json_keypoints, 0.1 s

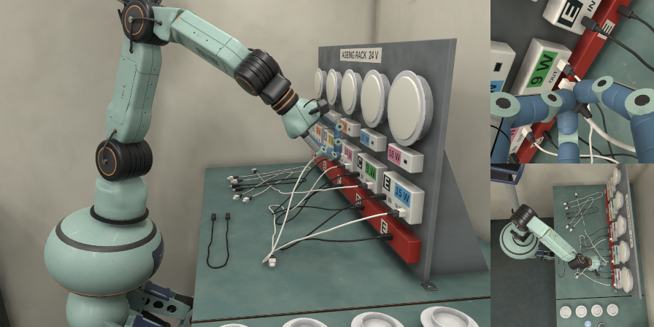R 499 -253 1027, 69 -5 -72, -72 2 -69, 4, tips 0 -6 141, 12 3 144, -12 2 144. Base. Camera 247 -1053 1252, 6 96 -29, 100 -7 -4
{"arm": {"points": [416.9, -247.3, 1113.9, 508.2, -253.0, 1035.4, 490.7, -252.5, 1018.6], "thumb": [0.0, -5.5, 141.0], "index": [12.2, 2.7, 143.6], "middle": [-12.2, 2.4, 143.9]}, "base": [0.0, 0.0, 0.000]}

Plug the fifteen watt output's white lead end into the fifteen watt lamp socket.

{"arm": {"points": [447.9, -225.0, 1124.0, 539.9, -228.0, 1046.4, 525.8, -227.8, 1032.3], "thumb": [0.0, -0.9, 138.3], "index": [-5.9, -3.1, 133.3], "middle": [6.0, -3.7, 133.5]}, "base": [0.0, -0.3, 0.000]}
